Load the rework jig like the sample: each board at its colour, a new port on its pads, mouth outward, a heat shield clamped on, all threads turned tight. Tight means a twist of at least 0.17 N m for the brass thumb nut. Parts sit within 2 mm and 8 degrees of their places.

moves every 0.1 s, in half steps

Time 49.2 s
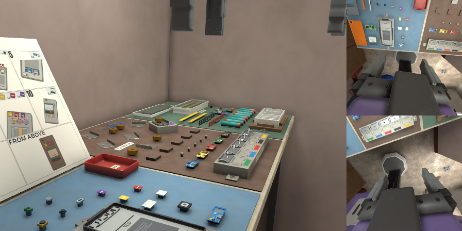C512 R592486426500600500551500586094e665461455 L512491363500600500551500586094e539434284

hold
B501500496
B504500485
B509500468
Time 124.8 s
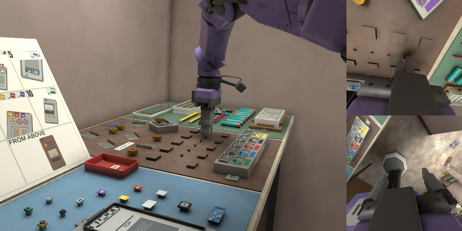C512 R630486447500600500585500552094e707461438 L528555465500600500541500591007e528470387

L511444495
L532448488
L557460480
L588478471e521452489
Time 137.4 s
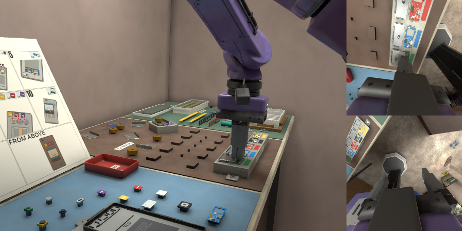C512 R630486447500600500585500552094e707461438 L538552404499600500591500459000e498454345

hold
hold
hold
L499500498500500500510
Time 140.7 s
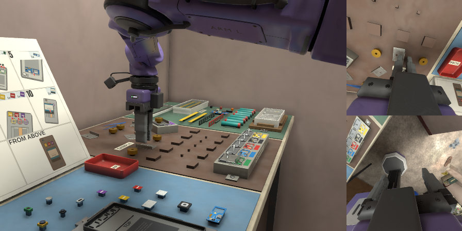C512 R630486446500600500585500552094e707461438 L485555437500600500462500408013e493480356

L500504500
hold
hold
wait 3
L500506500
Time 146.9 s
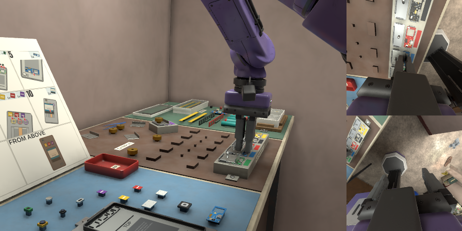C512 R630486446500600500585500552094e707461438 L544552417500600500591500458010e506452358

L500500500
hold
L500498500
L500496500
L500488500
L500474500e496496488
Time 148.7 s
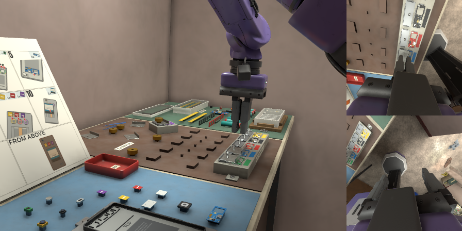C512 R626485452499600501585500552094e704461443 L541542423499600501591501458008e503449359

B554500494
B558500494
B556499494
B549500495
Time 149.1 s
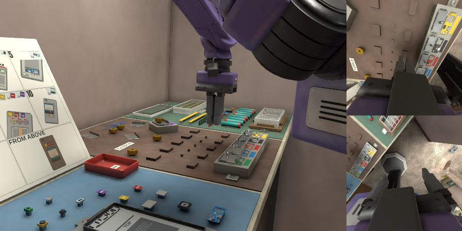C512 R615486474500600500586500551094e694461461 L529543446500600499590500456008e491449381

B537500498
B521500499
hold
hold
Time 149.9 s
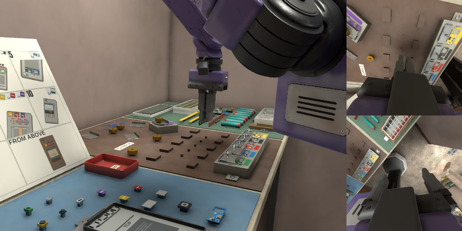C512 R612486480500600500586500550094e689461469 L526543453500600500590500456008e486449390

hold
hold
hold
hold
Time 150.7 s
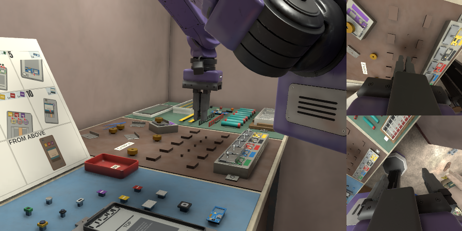C512 R612486480500600500586500550094e689461469 L521543453500600500592500462008e485449389

L383502516500454500500e472514467
L366502518500442500500e473516469
L357502518500430500500e478514473
L355502519501422502500e484512481
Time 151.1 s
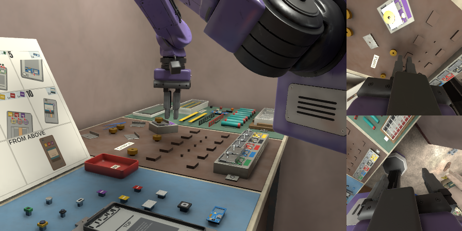C512 R612486480500600500586500550094e689461469 L500543456500600500600499493012e481451384

L353502520501418502500e488512490
L353502520501416502500e490514498
L352502518501418502500e492518506
L352502518501420502500e492522515
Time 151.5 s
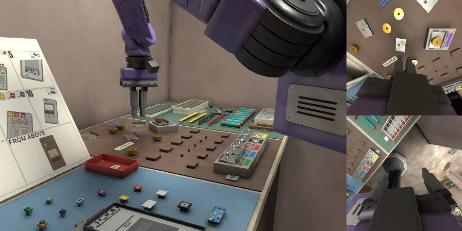C512 R612486480500600500586500550094e689461469 L477544459500600500593500537012e479454383

L353500520500426500500e494528523
L358502520500432500500e496532531
L374506516501446502500e495536534
L395514515501458502500e495540534
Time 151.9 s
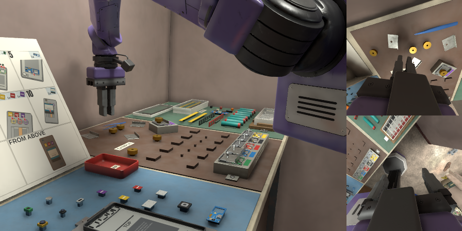C512 R612486480500600500586500550094e689461469 L457544462501600500575500566012e478459387

L427534510501474502500e495542530
L456552506e495540525
L479556504e496534518
L492548502
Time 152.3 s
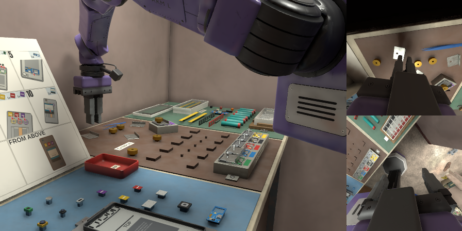C512 R612486480500600500586500550094e689461469 L447552464500600500567500574012e477465391

L498532501
L500520500
hold
L502506499
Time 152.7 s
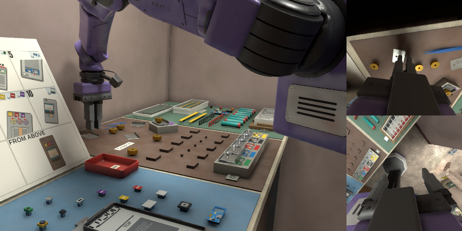C512 R612486480500600500586500550094e689462469 L447555464500600500568500574012e477467392

hold
hold
L500500500
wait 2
L501506497
L503512496
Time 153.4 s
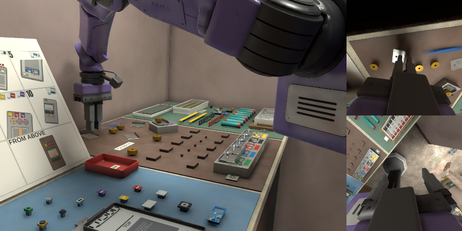C512 R612486480500600500586500550094e689462469 L447555464500600500568500574012e477467392

L502518495
L501518497
L502514499
L500508500
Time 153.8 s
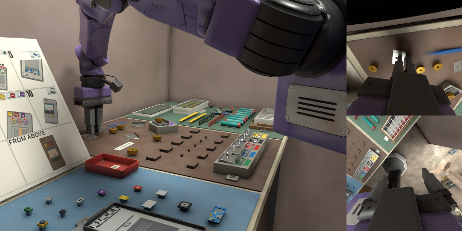C512 R612486480500600500586500550094e689462469 L447558463500600500568500574012e476468392

L500504500
L500502500
hold
L500502500500500500488
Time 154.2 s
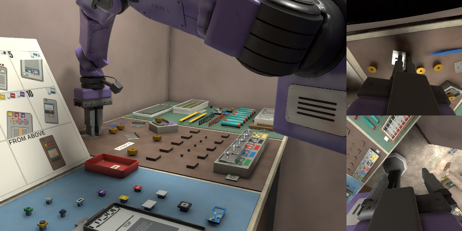C512 R612486480500600500586500550094e689462469 L447559463500600500568500574012e476468393

hold
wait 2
L500498500
L500488500500502500500
L502472499500504500500
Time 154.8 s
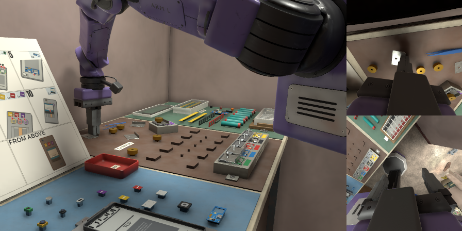C512 R612486480500600500586500550094e689462469 L447558463500600500568500574000e476468393

L502446499500510500500
L508426498500514500500
L523424493500520500500e501460470
L545438486498524501500e500460464
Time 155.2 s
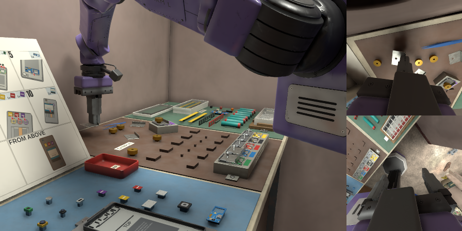C512 R612486480500600500586500550094e689461469 L449549463500600500572500569000e477463390

L577460475498530501500
L605480467500536500500
L626492461500542500500
L635498457499546498500
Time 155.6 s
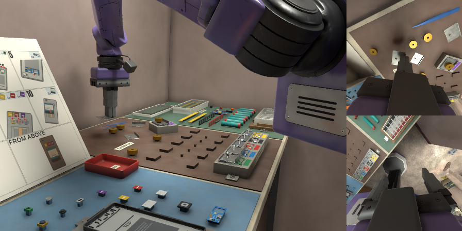C512 R612486480500600500586500550094e689461469 L463544459499600500584501555000e477456382

L640500454499548498500e505466462
L640500454499552498500e506472468
L642500453499554498500e508476476
L642500453499554498500e511478486
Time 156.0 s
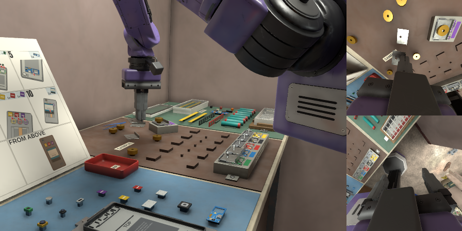C512 R612486480500600500586500550094e689461469 L485544451499600500595501530000e478451377

L643500455499554498500e513480494
L643500455499554498500e515480504
L641500456500554500500e520480512
L640502454499552498500e524480521
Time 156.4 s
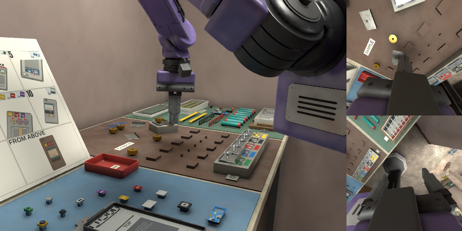C512 R612486480500600500586500550094e689461469 L507544444500600500600500501000e481447377

L640502454499550498500e529478530
L642502453499546498500e535478538
L642500453499542498500e544476547
L639500455499538498500e547480553
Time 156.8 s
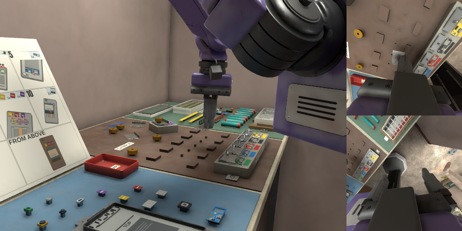C512 R612486480500600500586500550094e689461469 L526544438499600500597501477000e486443382

L625502459499532498500e552480554
L606506467499524498500e548486552
L577514475499516498500e539492546
L550518484e527500536
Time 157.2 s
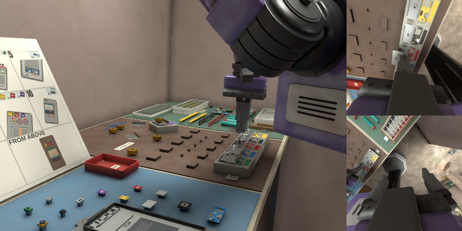C512 R612486480500600500586500550094e689461469 L546545432499600500592501461000e494440390

L525518492
L512514496
L504510500
hold
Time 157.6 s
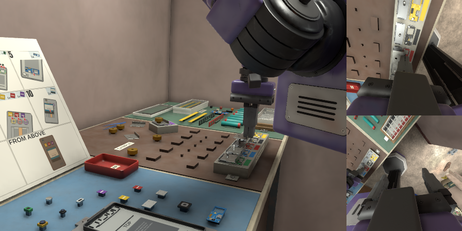C512 R612486480500600500586500550094e689461469 L550547430500600500591500459000e496440393

hold
hold
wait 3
L500506500
L500514500
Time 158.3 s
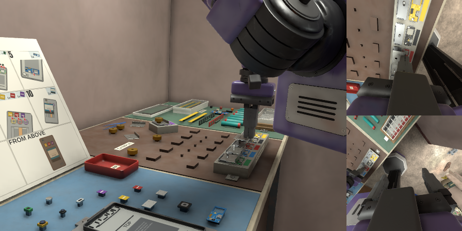C512 R612486480500600500586500550094e689461469 L550548430500600500591500459000e496441394

L499520498
L499520498
L499518498
hold
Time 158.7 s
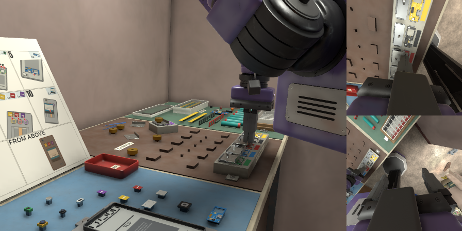C512 R612486480500600500586500550094e689461469 L550551430500600500591500459000e497441395

L499508498
hold
hold
L499504498500500500500
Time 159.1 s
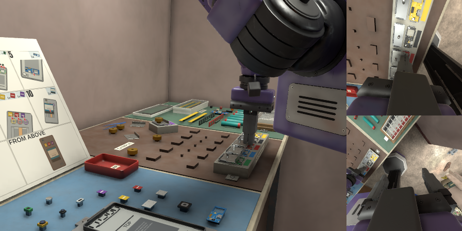C512 R612486480500600500586500550094e689461469 L550552430500600500591500459000e497442396

hold
hold
hold
L499500498500500500510
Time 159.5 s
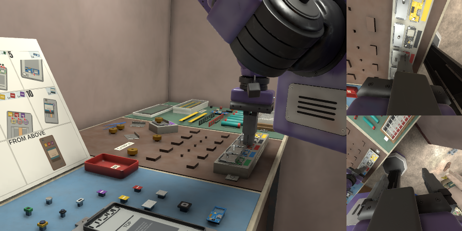C512 R612486480500600500586500550094e689461469 L550552430500600500591500458000e497442396

L499500498500500500509
hold
hold
L500498500
L501496502
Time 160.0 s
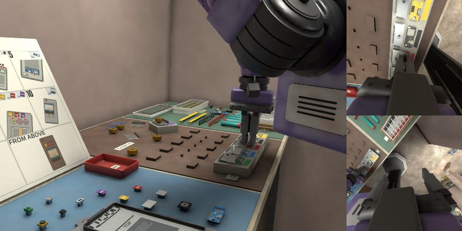C512 R612486480500600500586500550094e689461469 L550552430500600500591500458009e497442396

L500488500
L500476500
L496466502500496500500
L489460505500492500500e485492470
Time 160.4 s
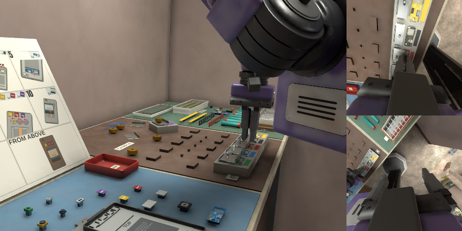C512 R612486480500600500586500550094e689461469 L550549430500600500591500459009e497440394

L467464514500486500500e475498463
L438474529500480500500e464506460
L407486542500472500504e457514459
L383494552498464501500e455520460
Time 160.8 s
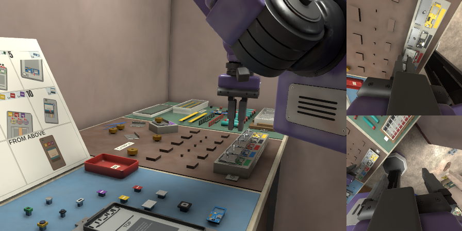C512 R612486480500600500586500550094e689461469 L540544435500600500595500470013e492441388

L370498559498458501500e457522463
L365500561498454501500e465522471
L363500562501450502500e469522478
L363500562501448502500
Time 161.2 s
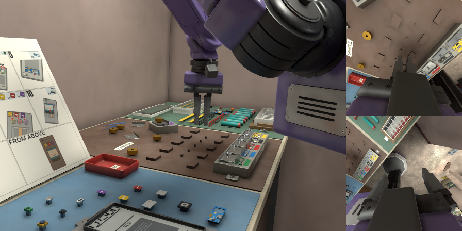C512 R612486480500600500586500550094e689462469 L519544445500600500600500495013e485445383

L361500561501448502500
L361500561501450502500
L362500563501452502500e486526512
L363500562501456502500e485532519
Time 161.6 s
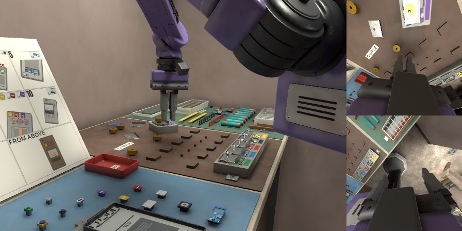C512 R612486480500600500586500550094e689461469 L498544455500600500598500522013e482448383

L372502558501460502500e488534524
L387506552501468502500e491532527
L412522540501478502500
L442542527
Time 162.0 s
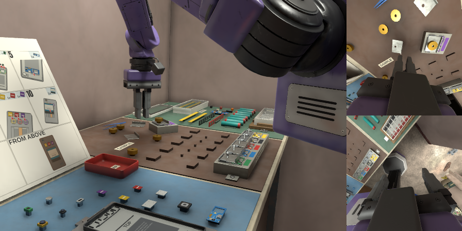C512 R612486480500600500586500550094e689461469 L480546463500600500592500538013e480454387

L470554515
L487554506
L495542503
L498528501
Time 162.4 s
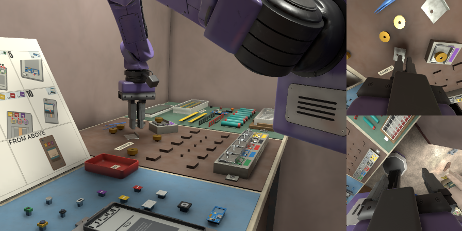C512 R612486480500600500586500550094e689461469 L478553464500600500592500539013e480458390

L501514502
hold
L500504500
L500502500
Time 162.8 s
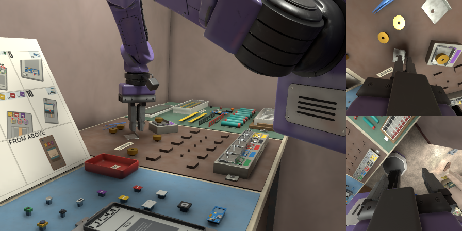C512 R612486480500600500586500550094e689461469 L478555464500600500592500539013e480459391

hold
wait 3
L502506499
L502514499
L502518499
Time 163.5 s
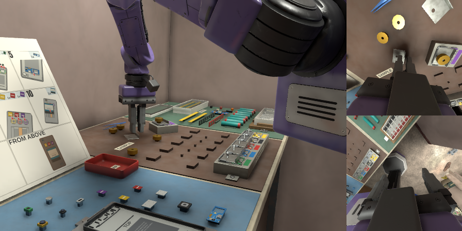C512 R612486480500600500586500550094e689461469 L478556464500600500592500539013e480459391

L500518500
L500512500
L499508498
L501506497
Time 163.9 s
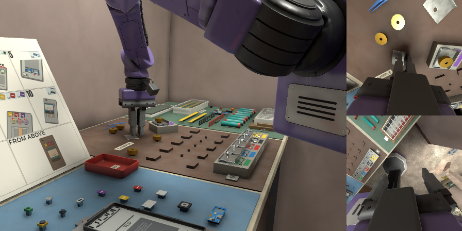C512 R612486480500600500586500550094e689461469 L478558464500600500592500539013e480460392

hold
hold
L500500500500500500487
hold
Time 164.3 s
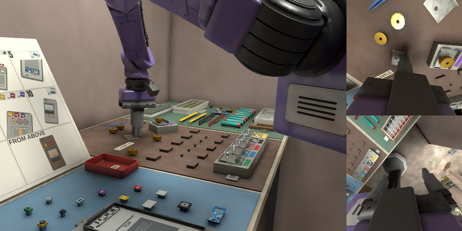C512 R612486480500600500586500550094e689461469 L478559464500600500592500539000e480460392

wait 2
L500498500
L500486500500502500500e496500493
L500468500500504500500
L502442499500508500500
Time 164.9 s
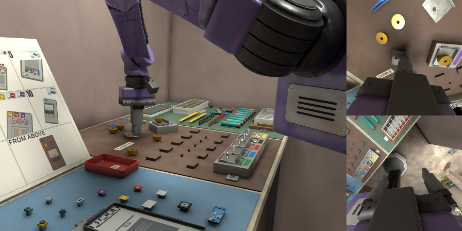C512 R612486480500600500586500550094e689461469 L478557464500600500592500539000e479460391

L510422497500514500500
L532424493500520500500
L558442486500526500500
L591466476499532498500e509470482
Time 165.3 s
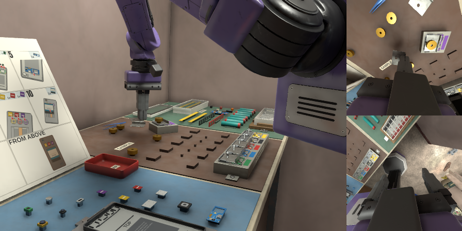C512 R612486480500600500586500550094e689461469 L483545462500600500596500528000e480454387

L619484469499536498500e512472489
L639494464500542500500e516474496
L648498461500546500500e521474507
L653498461500548500500e525476514
